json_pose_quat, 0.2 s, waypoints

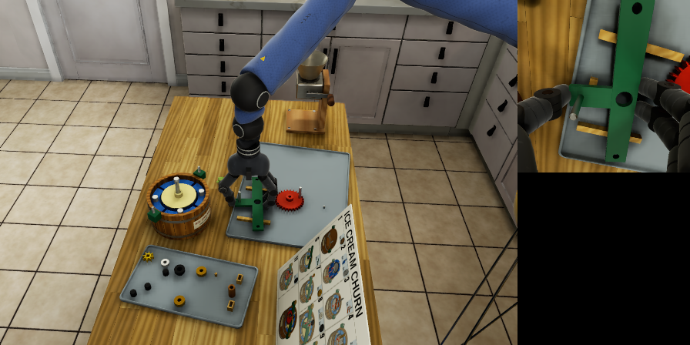R 778 -247 27, -1 1 -100, -97 -22 1, 73, tips 0 -49 176, 15 47 178, -15 47 178. Base. Camera 581 627 947, 14 -73 -67, -98 -20 1
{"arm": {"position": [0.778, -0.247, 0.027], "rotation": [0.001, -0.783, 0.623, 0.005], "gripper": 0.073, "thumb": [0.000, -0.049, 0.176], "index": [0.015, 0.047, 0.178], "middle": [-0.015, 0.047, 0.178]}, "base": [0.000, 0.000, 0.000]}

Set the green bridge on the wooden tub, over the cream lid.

{"arm": {"position": [0.779, -0.247, 0.047], "rotation": [0.001, -0.780, 0.626, 0.002], "gripper": 0.058, "thumb": [0.000, -0.017, 0.169], "index": [0.015, 0.022, 0.173], "middle": [-0.015, 0.022, 0.173]}}
